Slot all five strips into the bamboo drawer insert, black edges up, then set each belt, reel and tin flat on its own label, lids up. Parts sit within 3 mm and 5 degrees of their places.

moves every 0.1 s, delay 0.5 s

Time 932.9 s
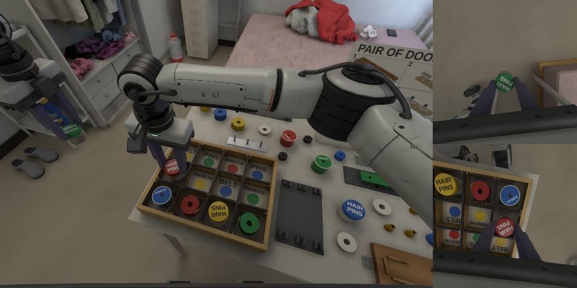C552 R471613317500600500404500527046e545545302 L399601340500600500526500597046e375528270 E500552

hold
hold
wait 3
R500494500 L505500500
R500485500 L513500499
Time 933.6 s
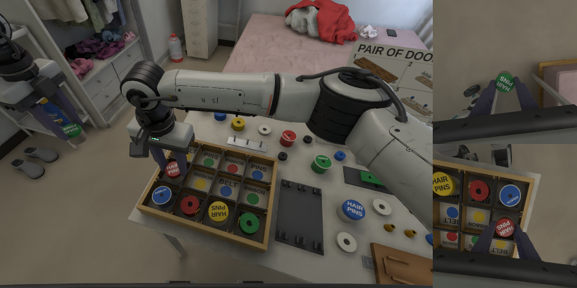C552 R471615317500600500404500527046e545546302 L399601341500600500526500597046e375528270 E500552

R507478503500497500500 L526499497
R521476508500491500500 L538499495
R533481513500486500500 L546500494
R540491515500483500500 L550500494
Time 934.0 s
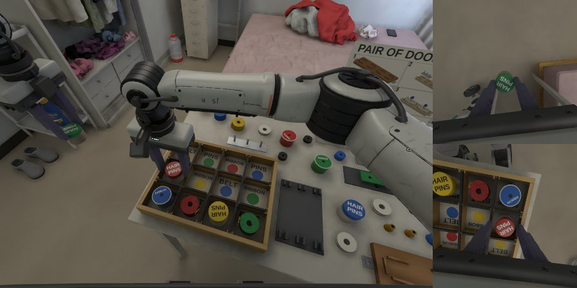C552 R471616317500600500404500527062e545546302 L399601341500600500526500597046e375528270 E500552

R543499516500482500500 L551500494
R544501517499481499500 L552500494e519493520
R544502517499481499500 L552500494
R544501517500481500500 L551500494
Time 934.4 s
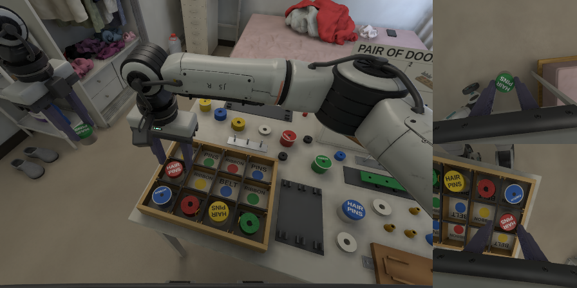C552 R475607319500600500402500521062e549542303 L410601339499600500526500597046e377528272 E500552

R544501517500481500500 L551500494500501499500
R544501517500481499500 L551500494
R544501517500481499500 L551500494
R544501517500481500500 L551500494
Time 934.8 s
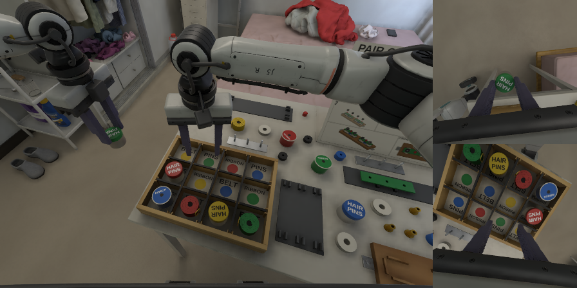C552 R493605326500600500400500494062e566541304 L432601337499600500526501597046e384526280 E500552

R544501517500481500500 L551499494e536497519
R544501517500481499500 L552499494e538495517
R544501517500481499500 L548500495
R544501517500481500500 L543500495
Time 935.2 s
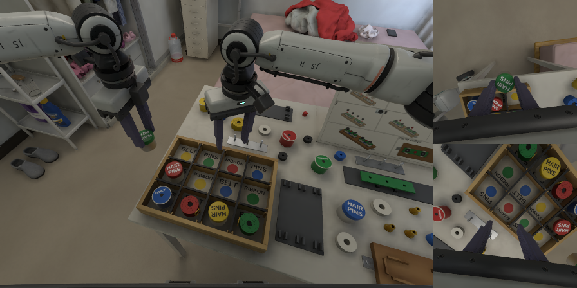C552 R513606333500600500406500466062e581540301 L455601334500600500527500596046e395525290 E500552

R543501516500482500500 L534500496
R541501515500483500500 L524500497
R534501513500485499500 L514500499
R524500510500489499500 L506500500
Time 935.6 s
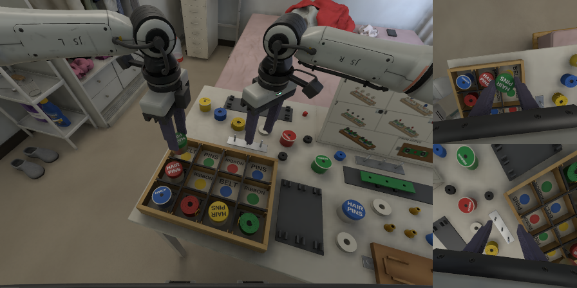C552 R532606341500600500420500440062e593540296 L477601331499600499527501596046e411524298 E500552

R515500506500493500500
hold
R501500501
hold
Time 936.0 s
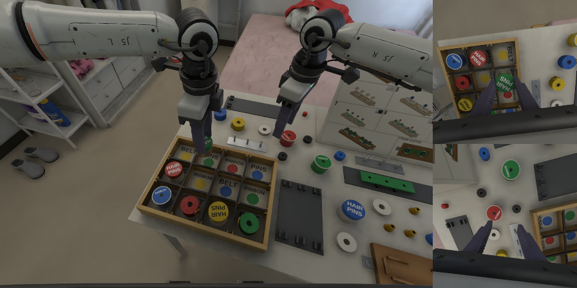C552 R551607348499600500439499421062e602540292 L493601329500600500527501596046e424524302 E500552

hold
R500508500 L500506500
R499516499501500499500 L501513500
R499524499 L501520501
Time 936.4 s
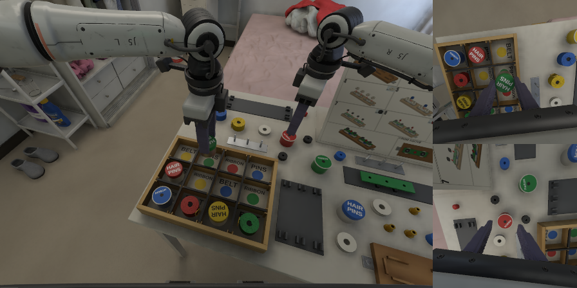C552 R559607350499600499449499414062e604540290 L494601329500600500527500596046e425524302 E500552

R499528499 L500522501
R500524500 L500520500
R500517500 L500516500
R500508500 L500513500
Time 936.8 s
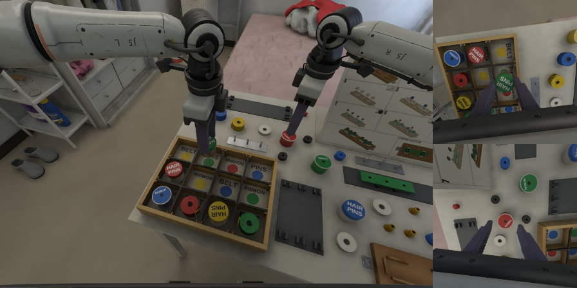C552 R558608351500600500449500414062e603540291 L494602329500600500527500596046e425525302 E500552

L500510500
R500500500 L500505500
L500502500
hold
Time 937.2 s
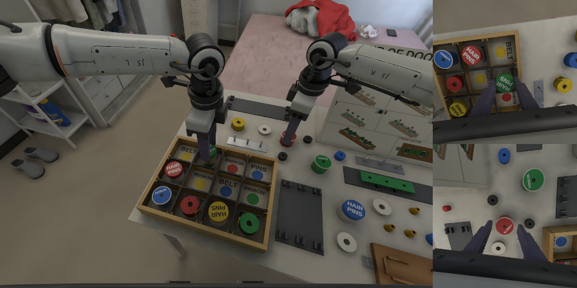C552 R558619350500600500449500414062e603545290 L495611329500600500527500596046e426529303 E500552

hold
R500500500500500500480 L500500500500500500516
hold
hold
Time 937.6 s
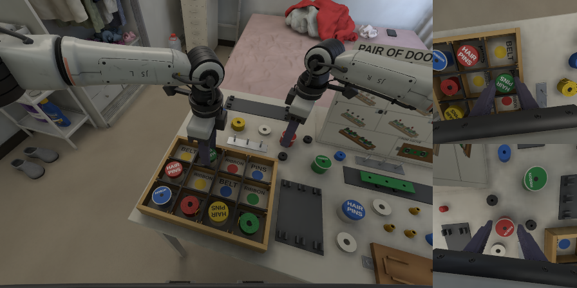C552 R558621350500600500449501414062e603546290 L495616329500600500527500596046e426532303 E500552

hold
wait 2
R500495500500500500494 L500495500
R500485500 L500487500
R499472500 L493479504
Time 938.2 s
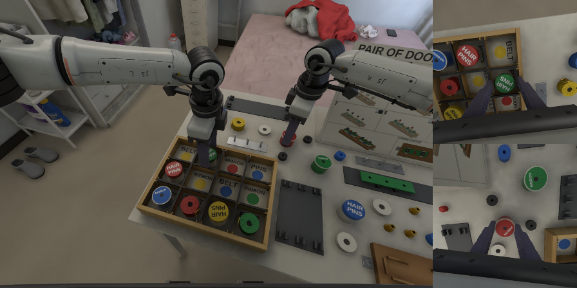C552 R558621350500600500449501414047e603546290 L495616329500600500527500596062e426532303 E500552

R498460499500499500500 L481475510500499500500
R488460496499494500500 L468480516500498500500
R473474491499487500500 L459491521500497500500
R463489487500483500500 L454499523500497500500
R460497486500482500500 L453502524499497500500e477500492
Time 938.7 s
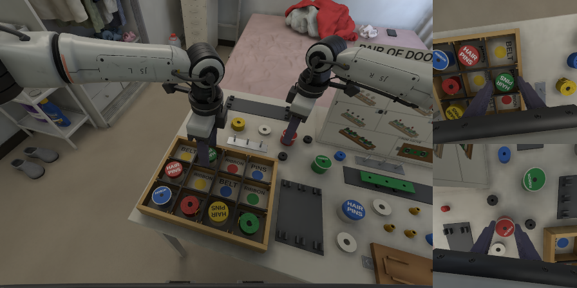C552 R558618350500600501449501414047e603545290 L495613329500600500527500596062e426530303 E500552

R460499486500482500500 L453502524500497501500
R459501486499481500500 L453501524500497501500
R459501486499481500500 L453501523500497500500
R460501486500481501500 L453501524500497500500
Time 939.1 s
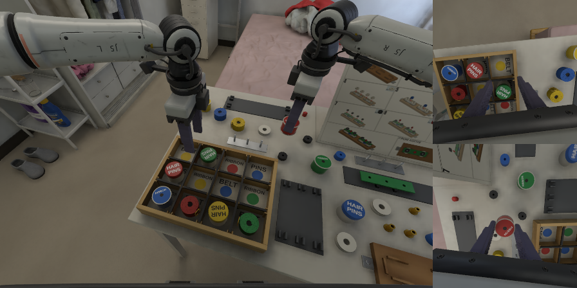C552 R552603348500600500457500410047e602539292 L482605336500600500524500597062e416527301 E500552

R460501486500482501500 L453501524501497501500
R460501486500482500500 L453501524501496501500
R460501486500481500500 L453501524500496500500
R460501486500481501500 L453501524500497500500
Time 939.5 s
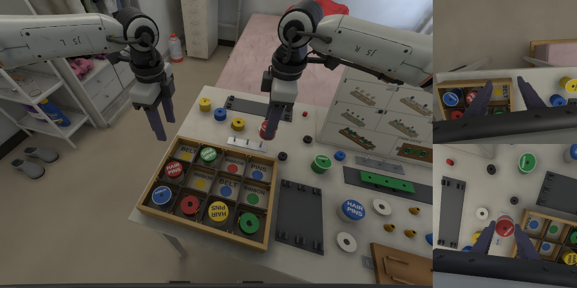C552 R535602342501600500484500401047e594538296 L461606347500600499520501598062e407528297 E500552

R460501486500482501500 L456501523501498501500
R460501486500482500500 L461501520501498501500
R460501486500481500500 L469501516500498501500
R460500486500481501500 L478501512500498500500
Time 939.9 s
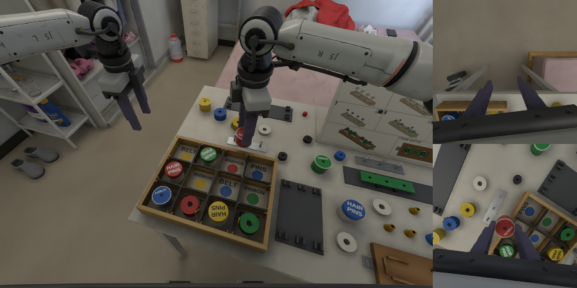C552 R517603336500600500512500401047e583539301 L441606357500600500515500599062e401530294 E500552

R460500486500482501500 L487500508
R459501486500482500500
R460501486501481500500
R462500487501482501500
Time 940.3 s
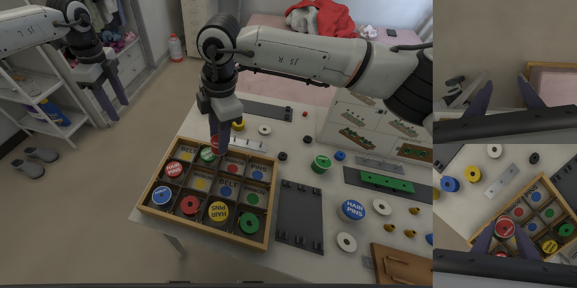C552 R499603330500600500540500408047e569539303 L421607367500600499511501599062e402532295 E500552

R467500489500485501500
R475500491500489500500
R485500495500493500500
R494500498
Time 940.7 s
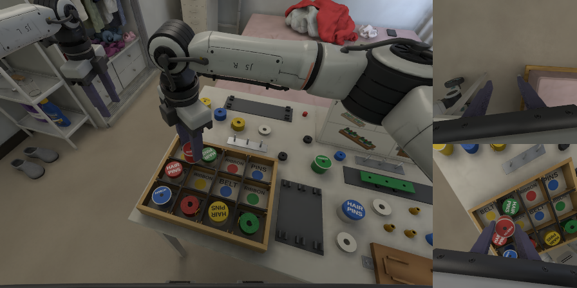C552 R481604323500600500564500423047e554539304 L415607370501600499509501600062e405533296 E500552

hold
hold
hold
B500500496
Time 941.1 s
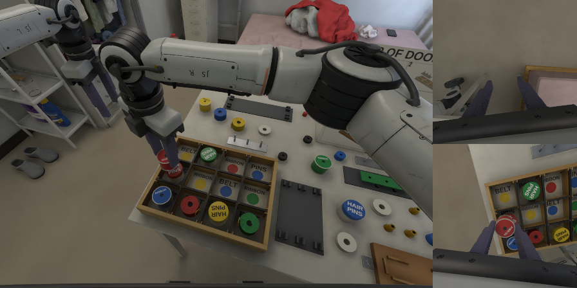C552 R467604318500600500580500440047e540538301 L415607370500600499509501600062e405533296 E500552

B500500485
B500500470
R502500501 L502500501 B500500455
L502500501 B500500444
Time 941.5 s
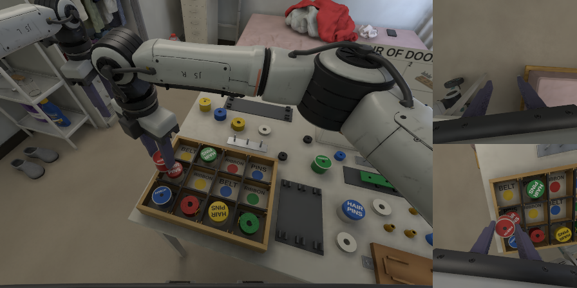C552 R465604318500600500582500442047e539538301 L415607370500600499509501600062e405533296 E500552

B500500436
L501500500 B500500431
B500500431
B500500435
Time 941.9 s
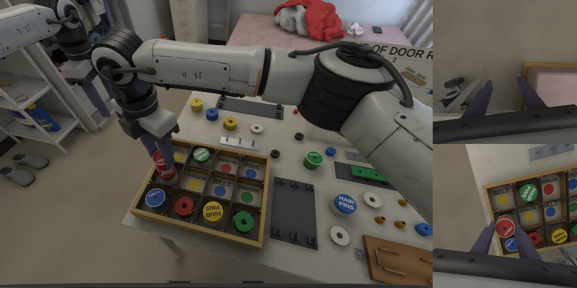C552 R466604318500600500582500442047e537538302 L415607370500600500509500600062e404533295 E500552

L499500500 B500500442
B500500453
L499500500 B500500467
B500500482
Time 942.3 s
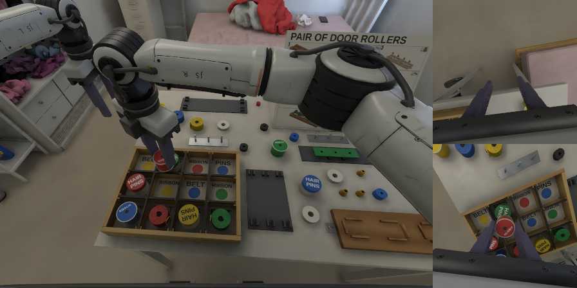C552 R466604318500600500582500442047e537538302 L415607371500600499509501600062e403533294 E500552

R499500499 L498500499
L498500499
R499500500
hold
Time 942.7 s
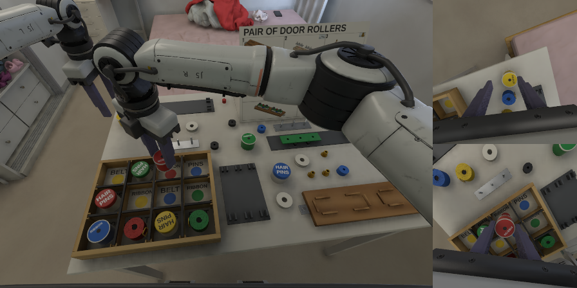C552 R466604318499600500582500442047e538538302 L415607370500600499509501600062e405533295 E500552

hold
hold
hold
R496505500500501500500 L499508501
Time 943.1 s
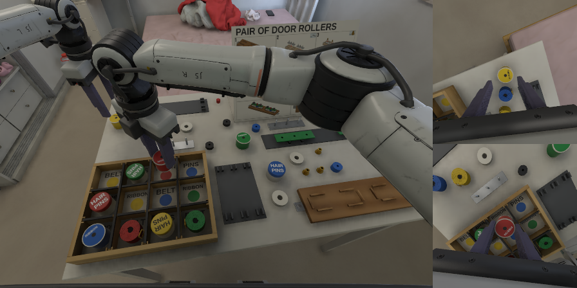C552 R466604318500600500582500442047e539538301 L415607370500600499509501600062e405533296 E500552

R493512501500502500500 L497516501
R494519501 L496524501
R497522500500501500500 L497527501
R499520500 L499524501500501500500
R500516500 L500517501
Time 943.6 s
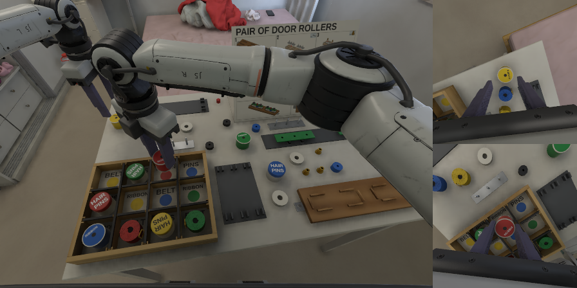C552 R465604318500600500582500442047e539538301 L415607370500600500509500600062e405533296 E500552

R500513500 L500508500
R500510500 L500503500
R500506500
L500500500
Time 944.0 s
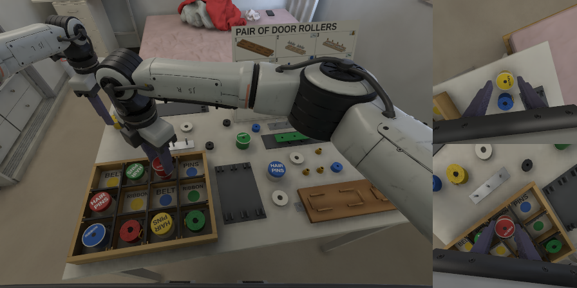C552 R463612318500600500580500440047e536542300 L413618371500600499509501600062e407538297 E500552

R500500500
hold
R500500500500500500510 L500500500500500500480
R500500500500500500503
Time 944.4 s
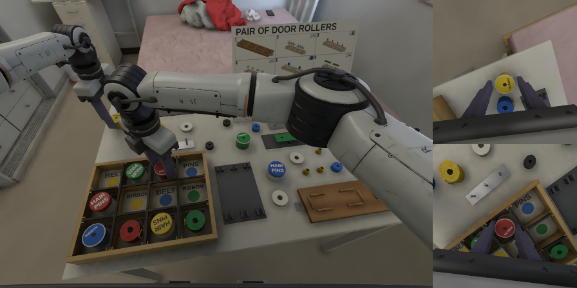C552 R463617318500600500580500440047e536545300 L413621371500600499510501600062e408541297 E500552

hold
hold
hold
hold
hold
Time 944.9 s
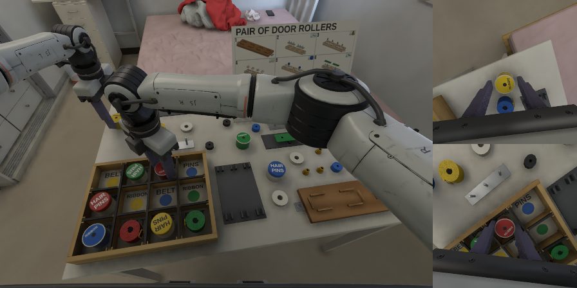C552 R463618318500600500580500440048e536545300 L413621371500600499510501600062e408541297 E500552

L500500500500500500493
L500500500500500500504
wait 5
R500490500 L500491500
R501480501 L500479500
R509472504 L500465499
R519470509500500500512 L502459496500501500500
R531480516 L508467483500503500500
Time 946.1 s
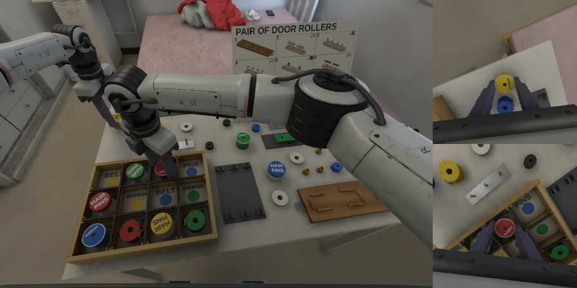C552 R463618318500600500580500440050e536545300 L413621371500600499510501600047e408541297 E500552

R538494519 L514480469500506500500
R542501522 L518491460500508500500
R545502524 L521497454499509499500
R548502524500499500500 L522501451499510499500
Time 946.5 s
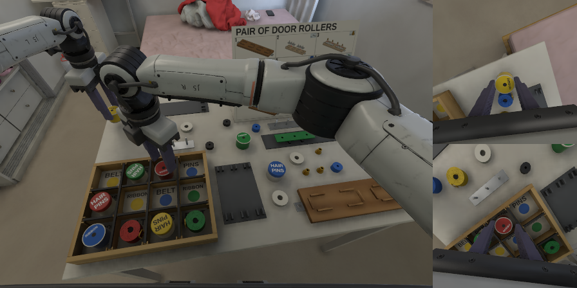C552 R466608320500600500580500440050e538541301 L414610371500600500510500600047e406537297 E500552

R548502524 L523502451499510500500e479497480
R547501524 L523502451498510500500e483496482
R547501524499500499500 L523502452498510499500e486496484
R544502522 L522502452499509499500e488500486
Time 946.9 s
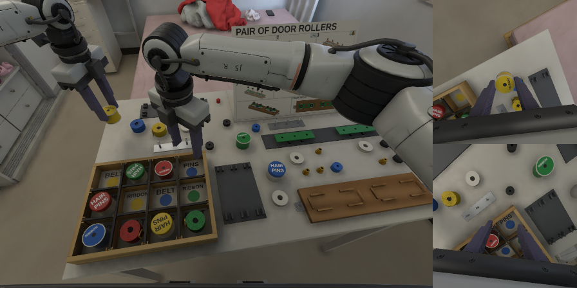C552 R483605328500600500580501440062e552539304 L420602357500600501520499598047e393530289 E500552

R539502520 L522502451499509500500e490502488
R530501516 L523502451499510500500e492501490
R521501511 L523502452499510500500e496500494
R511499506 L521502456499509500500e498499497
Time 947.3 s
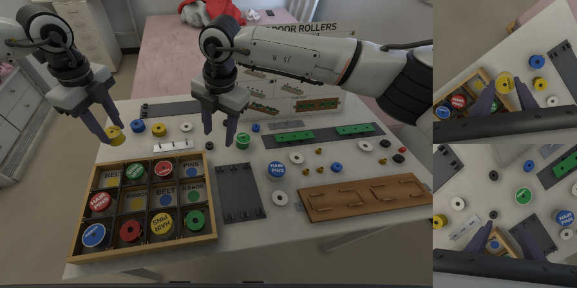C552 R504606339499600500581501441062e569539303 L430602336500600501534500594047e382528279 E500552

R504499502501499500500 L518502460499508499500e498499497
L514501469499507499500
L511501478499505500500
L507501488
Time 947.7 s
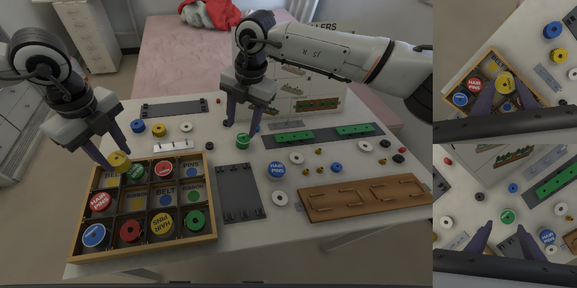C552 R519607347500600500581500441062e579539302 L439603314500600501547500588047e378528273 E500552

hold
L500500499499500499500
hold
hold
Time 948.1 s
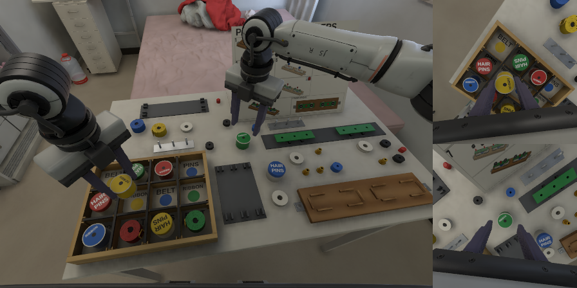C552 R521607348499600500581501442062e581539301 L446603299500600501557499582047e377528272 E500552

R500508500 L501506502500501500500
R500517500 L501513503
R501525501499500499500 L501520502500501501500
R501528501 L501523501501501500500
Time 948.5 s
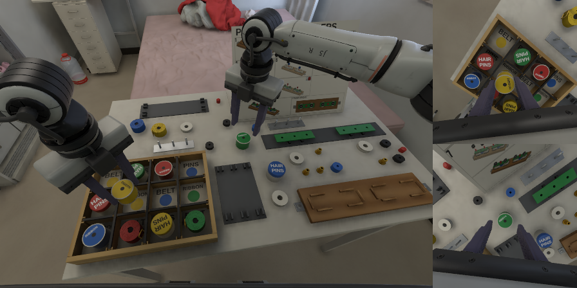C552 R521607348500600500581501442062e581539301 L448604297500600499558500581047e377528272 E500552

R500524500500500500500 L501521501
R500517500 L500516500
R500508500 L500512500
L499511500
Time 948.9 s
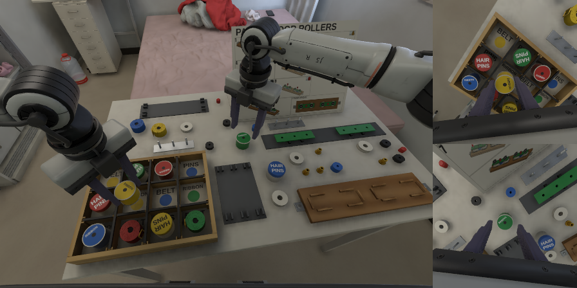C552 R521612348500600500581500442062e580541301 L448608298500600499559501581047e377529273 E500552

R499500500 L500506500
hold
hold
hold
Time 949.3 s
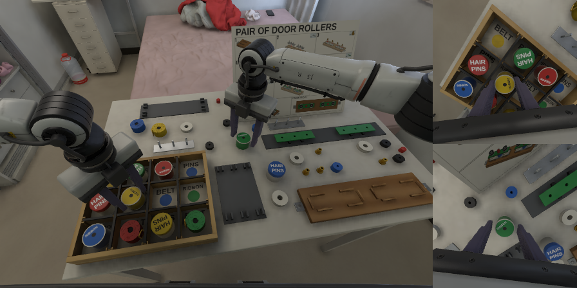C552 R522621348500600500581499442062e579545301 L448616298500600500559500580047e378533274 E500552

R500499500500500500480 L500501500500500500510
L500501500500500500503
R500500500
hold
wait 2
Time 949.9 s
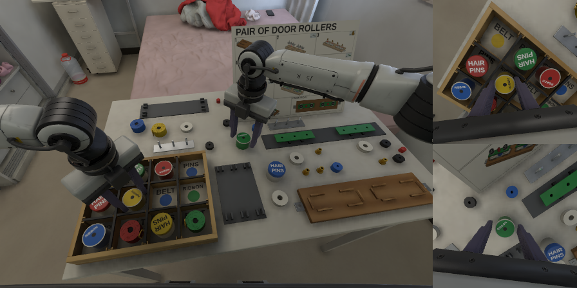C552 R521621348500600500581500442062e579546301 L448618298500600500559500580047e378534275 E500552

hold
R500500500500500500493
R500500500500500500504
hold
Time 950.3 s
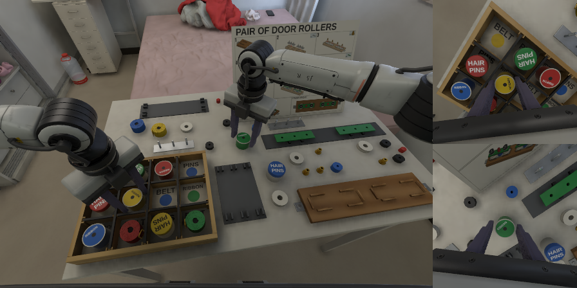C552 R521621348500600500581500442047e579546301 L448618298500600500559500580050e378534275 E500552

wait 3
R500491500 L500491500
R500480500 L500480502
R499466499 L501471509500503500500
R497459496 L501469520500507500512e505482504
R487467484 L501480534499513501500
R476481470 L502494546500517501500
R469492463 L502501551500518500500
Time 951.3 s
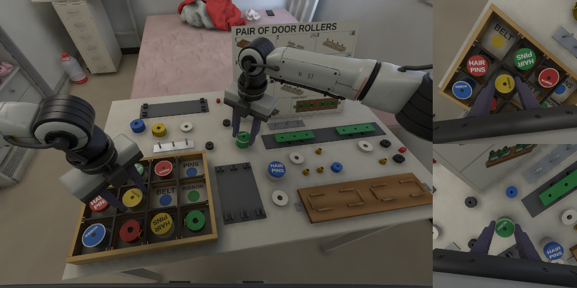C552 R521618348500600500581500442047e579545301 L448615298500600500559500580050e378534274 E500552

R467499460 L502502553500518500500
R467502459 L502502553500518500500
R467502459 L502502552501518500500
R467502459 L502502552502518500500
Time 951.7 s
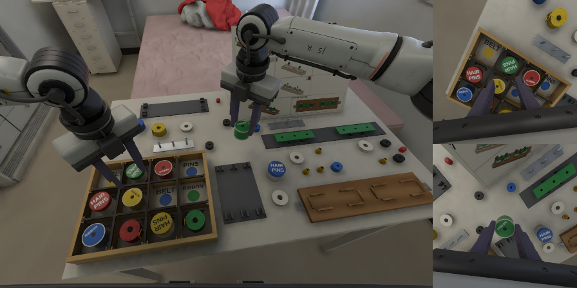C552 R517603343500600500581500442047e580538301 L449605309500600500570501571050e380527277 E500552

R467502460 L502503552501518500500e529503520
R470502464 L501502548501516500500e530502519
R475501469 L501502541501514500500
R481501477 L501502531502511500500
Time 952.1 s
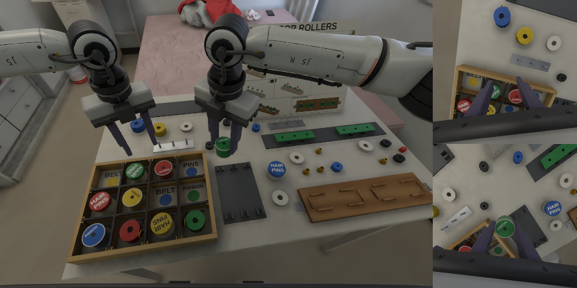C552 R503603326501600500581500442047e575537302 L450605332500600499587501549062e390529286 E500552

R487501485 L501502521502507500500
R494500492 L500501511501504500500
hold
hold
